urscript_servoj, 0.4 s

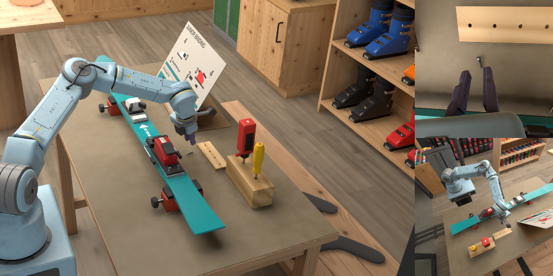R joints 124 -73 115 78 -86 -68 -12, 665 282 63, 25 6 -97, 23 -97 0, 21. Torso joints 569. Base. Camera 38 -1106 1069, 37 75 -55, 91 -41 5
servoj([2.1571, -1.2788, 2.0060, 1.3552, -1.5065, -1.1786, -0.2057])
rq_move(181)
set_torso([0.569])
set_base([0.000, 0.000, 0.0000])

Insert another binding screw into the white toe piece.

servoj([2.1766, -1.3417, 2.0251, 1.3036, -1.4828, -1.1500, -0.1894])
set_base([0.000, 0.000, -0.0003])
